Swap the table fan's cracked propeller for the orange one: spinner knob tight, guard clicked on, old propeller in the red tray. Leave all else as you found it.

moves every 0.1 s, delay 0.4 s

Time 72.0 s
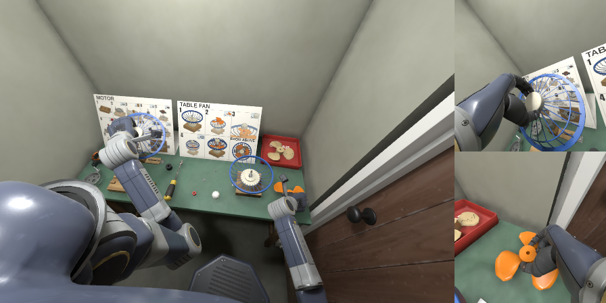C551 R574673330499584555600500503023t515520625i515572625m506543574r490540565l479539559e556629223 L411608364480584551543554428038t515480624i523427625m507428626r490457556l478458551e469627271

R503455498m500500497r500500497l500500498
R503449498500497500500
R502447498500493500500m500500497r500501497l500501498
R500448500500490500500
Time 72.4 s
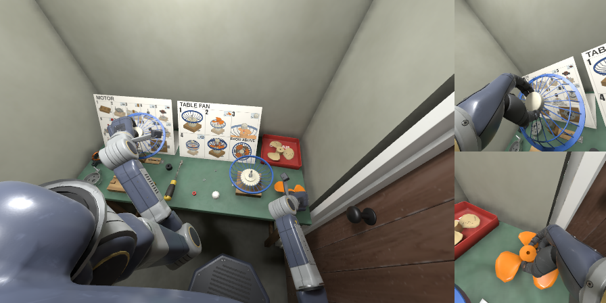C551 R574669330499584555600500503021t515521624i515571625m506543569r490540561l479540556e556629223 L411608364480584551543554428038t515480624i523427625m507428626r490457556l478458551e469627271

R495449501500488500500
R483458505500487500500m500501498r500501499l500501498e483499516
R467473510500486500500e483499515
R455487514500485500500e487499512
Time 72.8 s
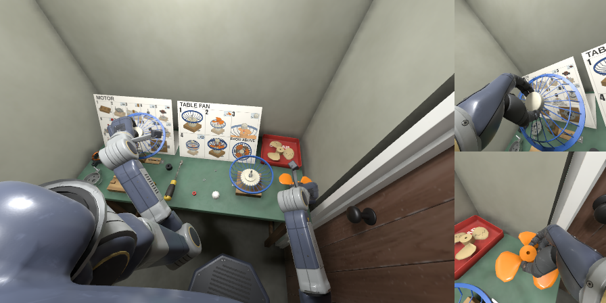C551 R575648330496584554600500508021t515521624i515571625m506543566r490540559l479540553e554629224 L411608364480584551543554428038t515480624i523427625m507428626r490457556l478458551e469627271

R452496515500486500500m500501499r499501499e489499509
R451500515501487500500
R451501515501487500500
R454501514500487500500
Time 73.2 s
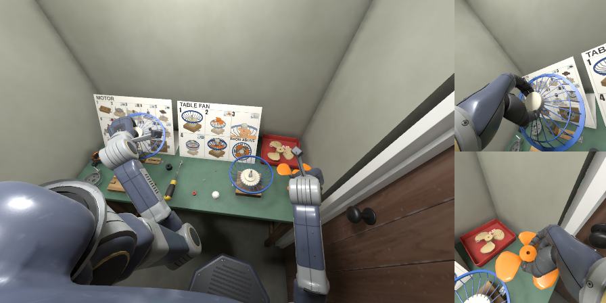C551 R567630332485584552596500527021t515521624i515571625m506544564r490542557l478541551e548629231 L411608364479584551543554428038t515480624i523427625m507428626r490457556l478458551e469627271

R458502512500487500500
R467505509500489500500
R477508506
R487512503501498501500
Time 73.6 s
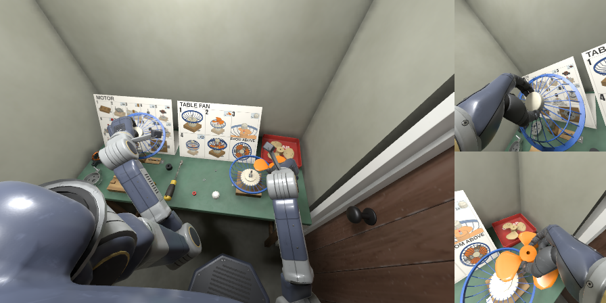C551 R545630339475584548589500546022t515521624i515571625m506545563r490542556l478541551e543628235 L412608364480584551543554428038t515480624i523427625m507428626r490457556l478458551e469627271

R495516501
R500514499
R501506498
hold
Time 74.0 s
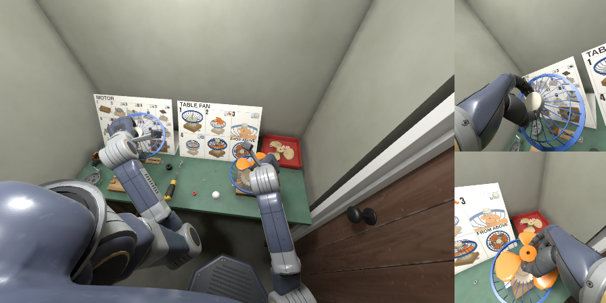C551 R530632344469584544581500559022t515521624i515571625m506545563r490542556l478541551e540627238 L412608364480584551543554428038t515480624i523427625m507428626r490457556l478458551e469627271

hold
R501499499 Li498523493m499521492
hold
hold
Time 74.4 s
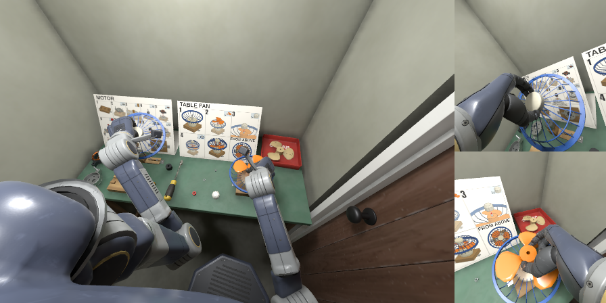C551 R528638344468584544580500559022t515521624i515571625m506545563r490542556l478541551e542628236 L411608364480584551543554428038t515480624i523427625m507428626r490457556l478458551e469627271

hold
R501500499
R501501499
R501503499
R501505499
R501505499
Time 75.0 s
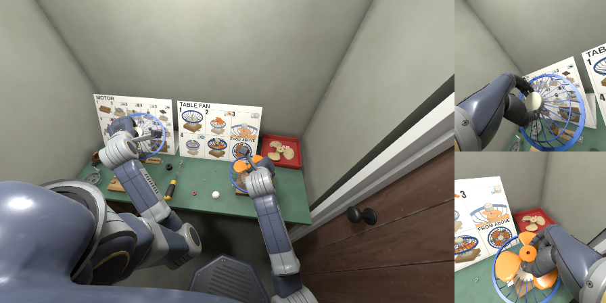C551 R528638344468584544580500559022t515521624i515571625m506545563r490542556l478541551e542628236 L412608364480584551543554428038t515480624i524427625m506428626r490457556l478458551e469627271

R501505499
R501505498
R500505498
R500505499
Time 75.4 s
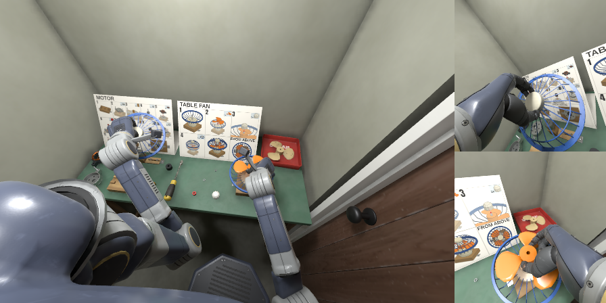C551 R528639345468584544580500559022t515521624i515571625m506545563r490542556l478541551e542628236 L412608364480584551543554428038t515480624i524427625m506428626r490457556l478458551e469627271

R501505499
R501505499
R500505499
R500505498
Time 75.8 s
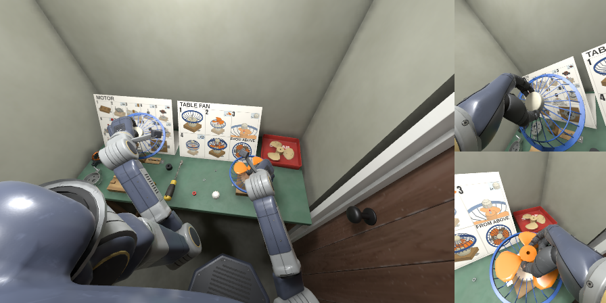C551 R528642344468584544580500559022t515521624i515571625m506545563r490542556l478541551e543628235 L412608364480584551543554428038t515480624i524427625m506428626r490457556l478458551e469627271

R501505498
R501505499
R501505499
R501504499
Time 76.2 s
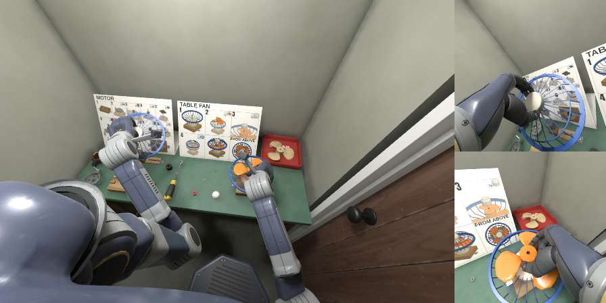C551 R528644345468584544580500559022t515521624i515571625m506545563r490542556l478541551e544628234 L412608364480584551543554428038t515480624i524427625m506428626r490457556l478458551e469627271

R500505498
R501505498
R501504499
R501502499
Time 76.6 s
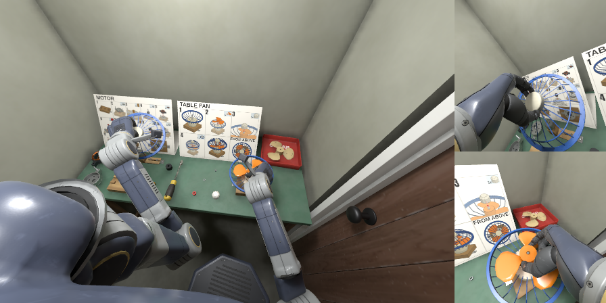C551 R528647345468584544580500559022t515521624i515571625m506545563r490542556l478541551e545628234 L412608364480584551543554428038t515480624i524427625m506428626r490457556l478458551e469627271

hold
hold
R500501499499499500500t502516497i502484496
Rt501505499i501495499
